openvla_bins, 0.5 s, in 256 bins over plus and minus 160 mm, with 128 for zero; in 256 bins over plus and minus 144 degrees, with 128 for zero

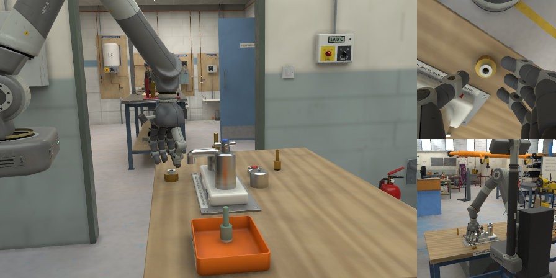R -122 60 1165, 3 98 19, -57 -14 81, 58, tips 0 -41 176, 30 31 178, 0 40 178, -30 31 178. Camera 349, -3 -98 -19

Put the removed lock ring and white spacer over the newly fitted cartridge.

130 166 134 128 128 128 96 128 128 128 128 128 128 128 128 128 128 128 128
